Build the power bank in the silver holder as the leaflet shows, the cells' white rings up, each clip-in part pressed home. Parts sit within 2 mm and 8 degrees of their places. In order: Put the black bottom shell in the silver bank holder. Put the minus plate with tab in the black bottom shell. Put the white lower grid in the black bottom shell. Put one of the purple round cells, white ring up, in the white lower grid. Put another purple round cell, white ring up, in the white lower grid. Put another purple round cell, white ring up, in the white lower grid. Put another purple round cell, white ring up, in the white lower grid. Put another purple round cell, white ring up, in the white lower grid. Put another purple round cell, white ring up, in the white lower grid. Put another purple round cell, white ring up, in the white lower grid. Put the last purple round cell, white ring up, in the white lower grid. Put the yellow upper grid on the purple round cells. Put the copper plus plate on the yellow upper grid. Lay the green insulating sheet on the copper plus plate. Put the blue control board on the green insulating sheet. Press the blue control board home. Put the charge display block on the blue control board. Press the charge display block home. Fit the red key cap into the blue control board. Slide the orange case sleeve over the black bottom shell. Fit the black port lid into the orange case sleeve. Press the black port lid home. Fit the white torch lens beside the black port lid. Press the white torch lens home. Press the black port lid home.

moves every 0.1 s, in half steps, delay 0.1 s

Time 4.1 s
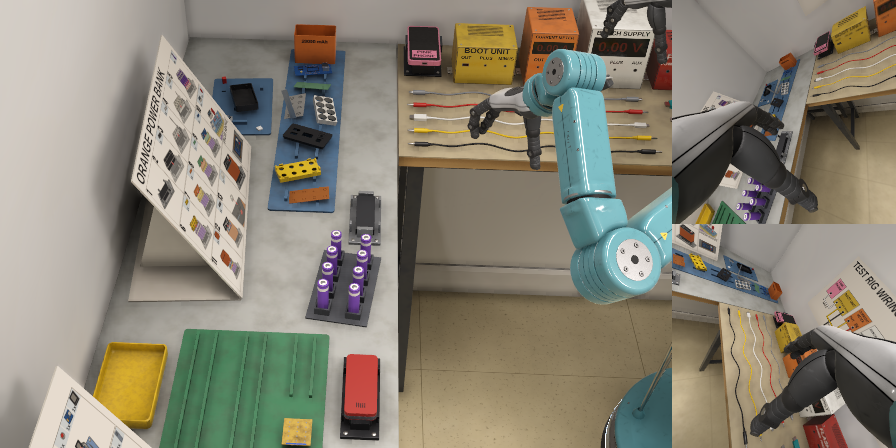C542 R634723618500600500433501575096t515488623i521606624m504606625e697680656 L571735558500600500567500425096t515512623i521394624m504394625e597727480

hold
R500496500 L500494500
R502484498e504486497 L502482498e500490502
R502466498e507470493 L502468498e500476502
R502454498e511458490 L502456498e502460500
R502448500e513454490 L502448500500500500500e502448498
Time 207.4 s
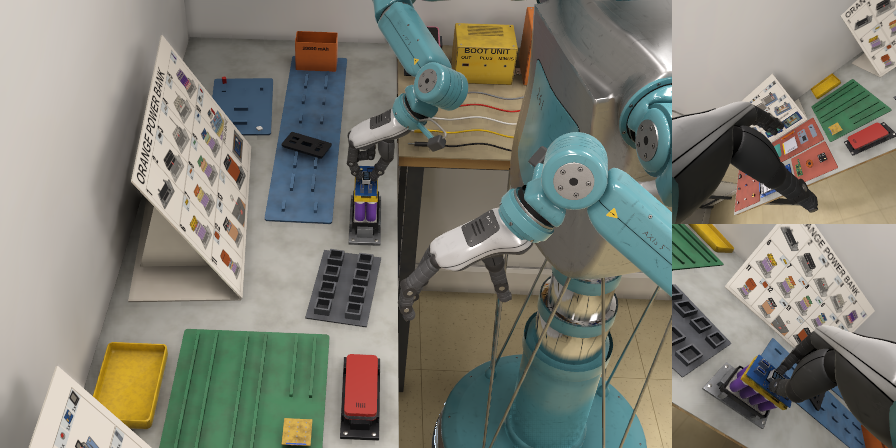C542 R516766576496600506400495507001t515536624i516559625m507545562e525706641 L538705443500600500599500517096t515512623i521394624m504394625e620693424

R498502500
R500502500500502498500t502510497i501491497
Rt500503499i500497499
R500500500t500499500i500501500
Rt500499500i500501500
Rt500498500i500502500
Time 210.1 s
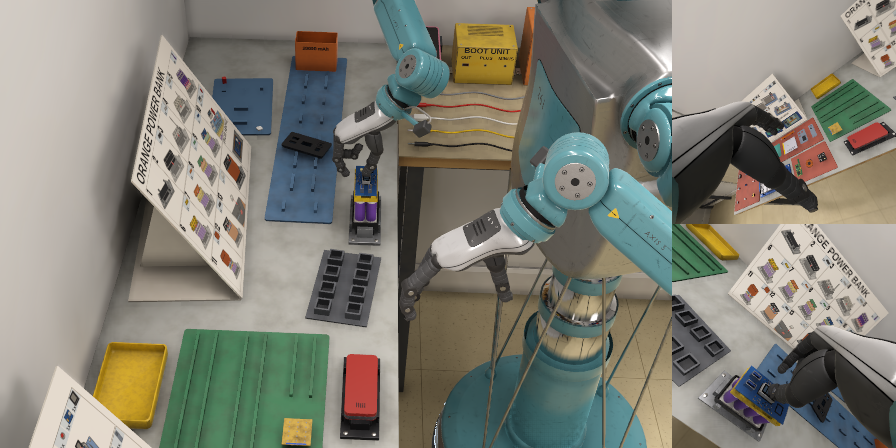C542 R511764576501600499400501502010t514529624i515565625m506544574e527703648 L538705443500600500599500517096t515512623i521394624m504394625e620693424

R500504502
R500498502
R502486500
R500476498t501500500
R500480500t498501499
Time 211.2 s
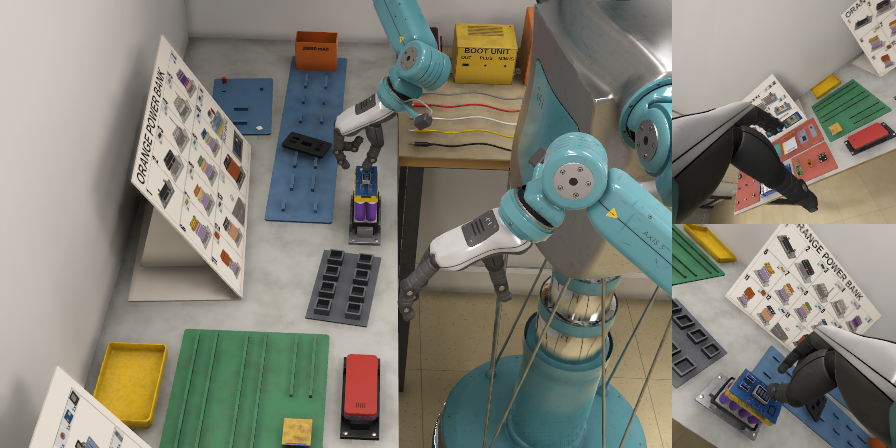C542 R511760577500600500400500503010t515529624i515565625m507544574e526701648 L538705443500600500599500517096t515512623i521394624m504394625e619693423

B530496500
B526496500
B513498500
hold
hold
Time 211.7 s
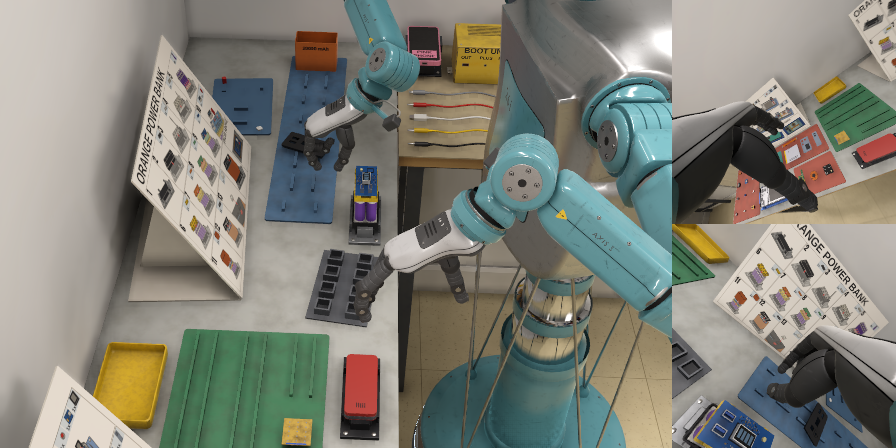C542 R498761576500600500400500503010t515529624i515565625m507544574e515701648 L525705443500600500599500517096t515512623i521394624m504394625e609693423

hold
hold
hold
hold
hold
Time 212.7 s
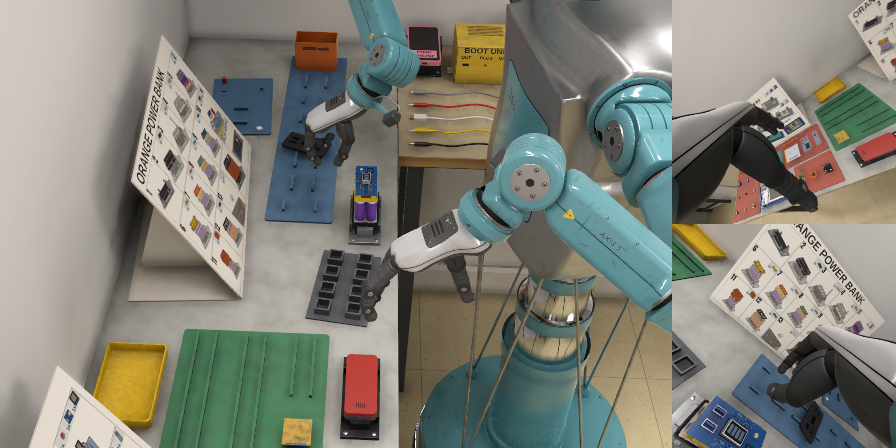C542 R497761582500600502400500503008t515531624i516563625m507544574e519700655 L527705443500600500599500517096t515512623i521394624m504394625e609693423

R448506595508502501500t501510497i501491497m500500497e543478568
R448508597508502499500t501516495i502485495e544476564
R448510597508502499500t500496501i499505501m500500501e545482556
R448512597510500500500t499490503e542488546
R446514597510500500500
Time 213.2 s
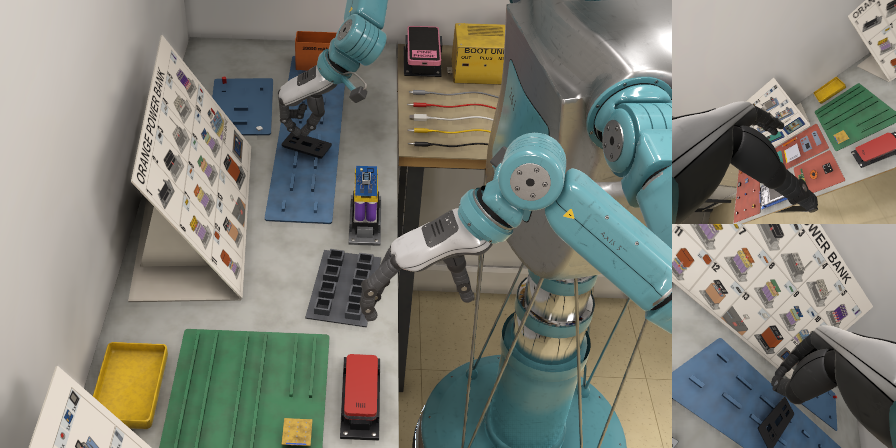C542 R484762605501600509400500504000t516540621i517554622m506544572e528695668 L527705443500600500599500517096t515512623i521394624m504394625e609693423

R446514597508502501500
R446514595508502501500
R448516595510502500500
R448518595510502500500
R448522597508502499500e509496507
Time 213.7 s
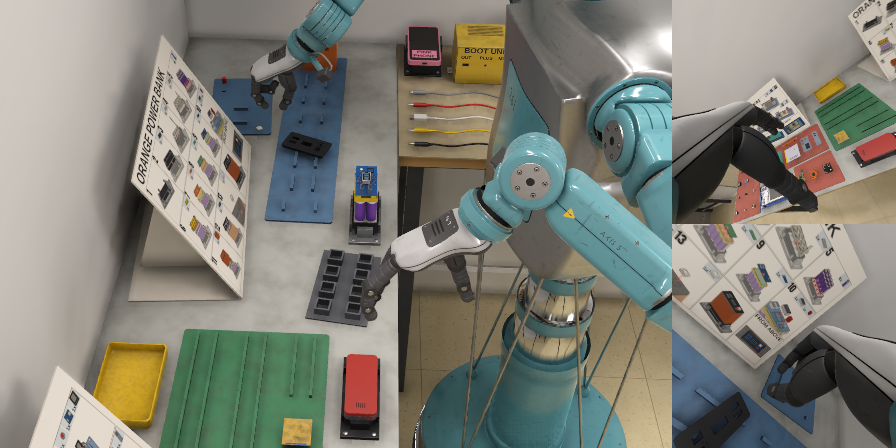C542 R469767634501598518400500506010t515529624i515564625m506544574e538694677 L527705443500600500599500517096t515512623i521394624m504394625e609693423

R448524595508502499500e502496502
R448522595508502501500e495502497
R448524595508502501500e489508492
R448528595510500500500
R448530593510500500500
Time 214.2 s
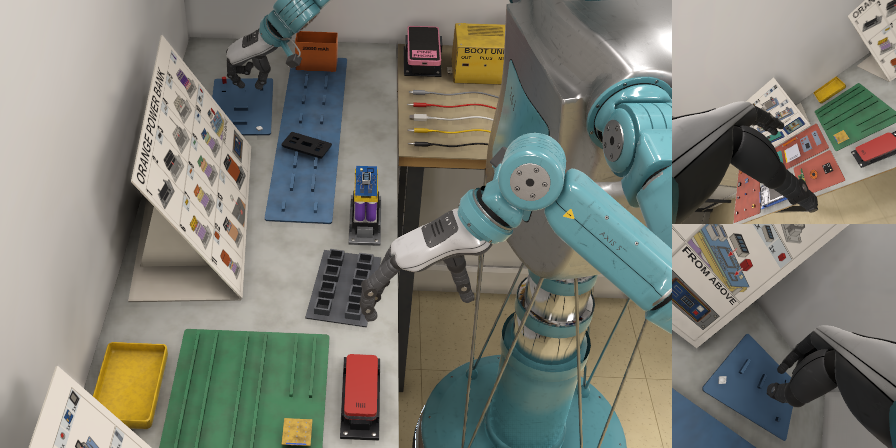C542 R455773660503597525400501507010t515529624i515564625m506544574e536695676 L527705443500600500599500517096t515512623i521394624m504394625e609693423

R450530593508502501500
R451528589508502501500
R454530582508502501500
R465524562506500501500
R476516540504500501500
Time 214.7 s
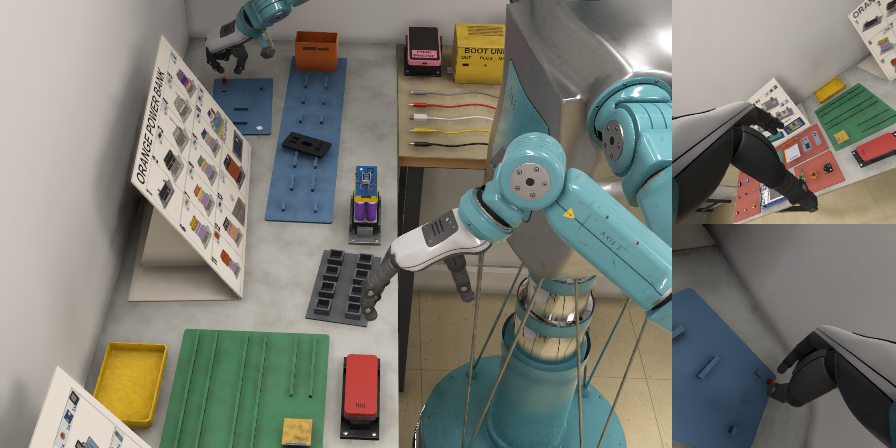C542 R442781684503594533400500509010t515529624i515564625m506544574e528702667 L527705443500600500599500517096t515512623i521394624m504394625e609693423

R487508518
hold
R500500500
hold
hold
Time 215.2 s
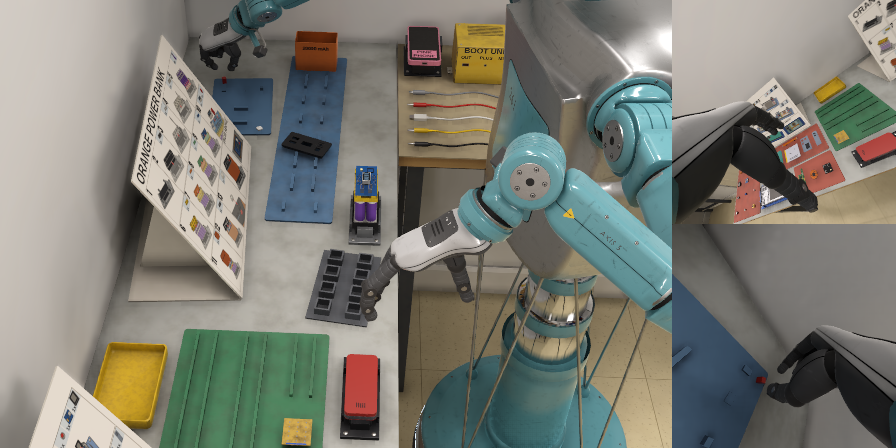C542 R440782687503594534400500509010t515529624i515564625m506544574e527704664 L527705443500600500599500517096t515512623i521394624m504394625e609693423

R500502500500494500500
R500504500500486500500
R502508500500478500500
R502510500500472498500
R502512500500468498500
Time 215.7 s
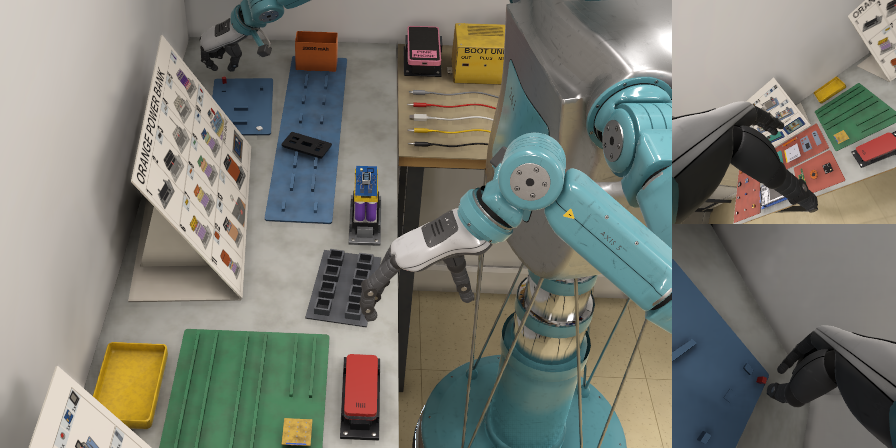C542 R440783687499594534400500497010t515529624i515564625m506544574e528705665 L527705443500600500599500517096t515512623i521394624m504394625e609693423

R502512500500466500500
R502514502500470502500
R502518502500476502500
R500520498500486500500
R500520498t500503500i500499500
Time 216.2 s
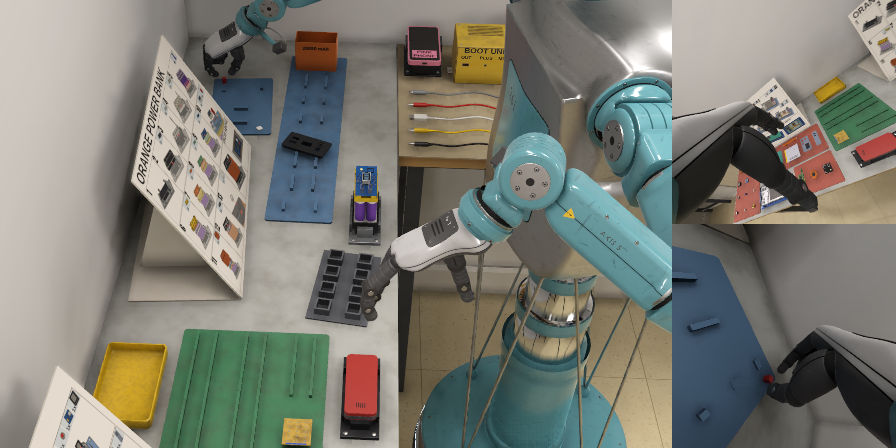C542 R440787688490594533404500472010t515529624i515564625m506544574e529711664 L527705443500600500599500517096t515512623i521394624m504394625e609693423

R500514500t500505500i500497501
R500508500t500505500
R500502500t500505500i500496500
Rt500505500i501493500
Rt500504500
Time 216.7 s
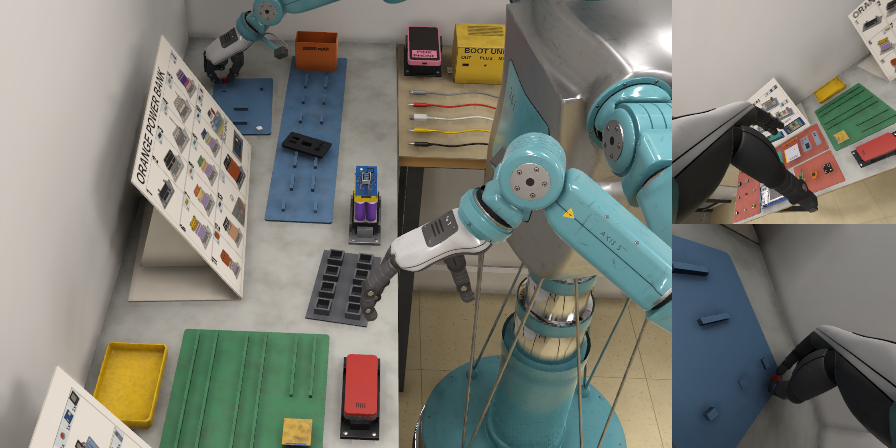C542 R440790687490594533404500471002t515535624i516560626m506544574e529713663 L527705443500600500599500517096t515512623i521394624m504394625e609693423

Rt500505500i501494500
Rt500503499i500496499
Rt500508497i501492497m500500498
Rt501512495i502487495m500500497
R500498500t501514495i502487495m500500497
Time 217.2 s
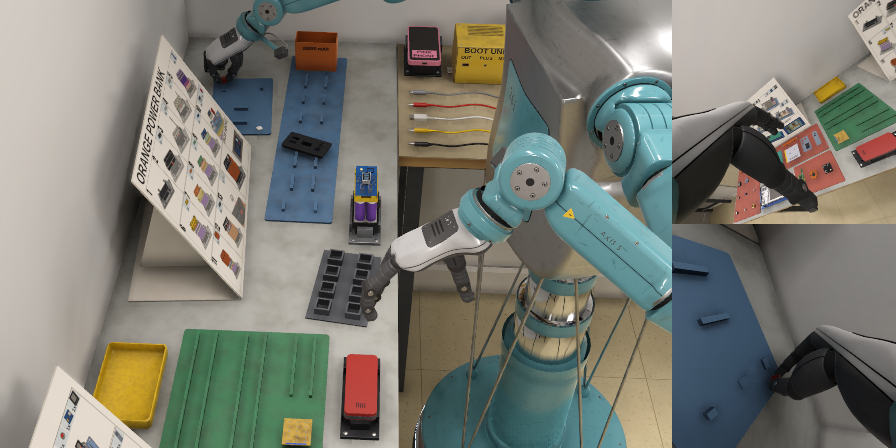C542 R440789687490594533404500471000t515537624i516556626m506544573e529713663 L527705443500600500599500517096t515512623i521394624m504394625e609693423

R500486500i502486495m500500497
R502472498m500500497
R513470482502502500500m500500497e516448540
R528476461m500500497
R543484449498504498500
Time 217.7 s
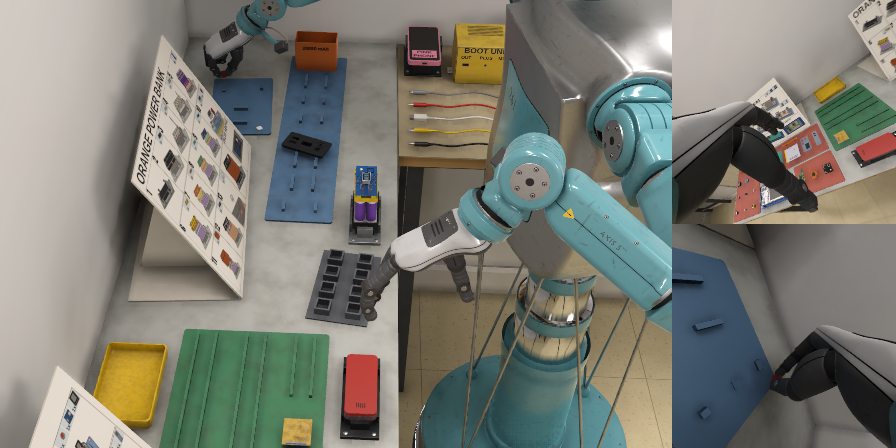C542 R441784685490594534404500471000t515537624i516556626m506544569e532703670 L527705443500600500599500517096t515512623i521394624m504394625e609693423

R549484440498506498500t502514495m500500497
R548482434498508500500
R553478425498508502500
R560476416500508500500m500500497
R563472411500508500500
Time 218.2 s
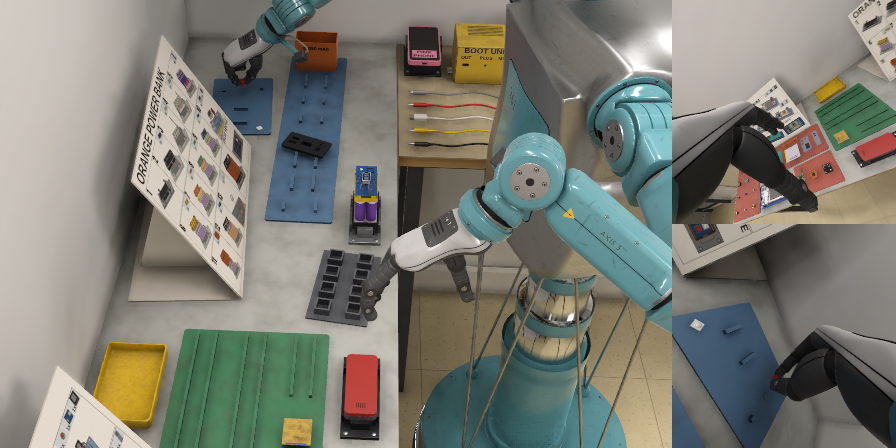C542 R455780667492594534403500477000t515537624i516556626m507544565e542697680 L527705443500600500599500517096t515512623i521394624m504394625e609693423

R563474409500508500500
R565476409500508500500e507494505
R565476409500508498500e496494499
R565476411498508498500e487496492
R565480409500508498500e480502489
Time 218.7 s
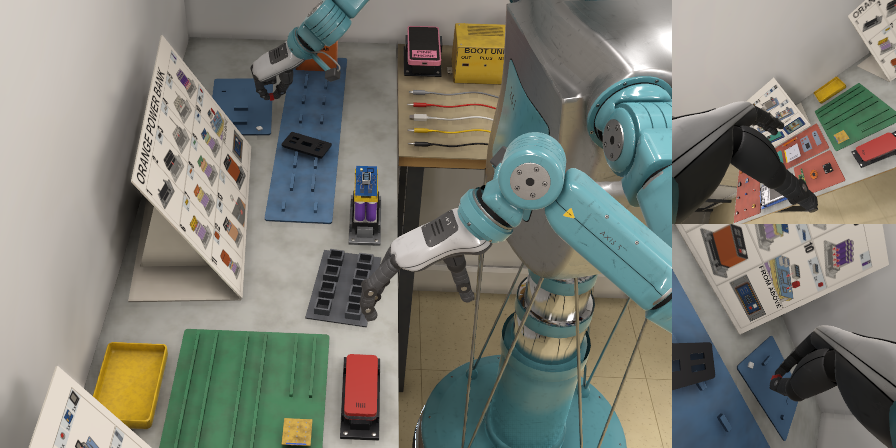C542 R472772644494594534401500484000t515537624i516556626m507544563e543696681 L527705443500600500599500517096t515512623i521394624m504394625e609693423

R565480409500508498500
R567482409500508498500
R565482411500508500500
R565484411500508500500
R565486409500508498500e439524434
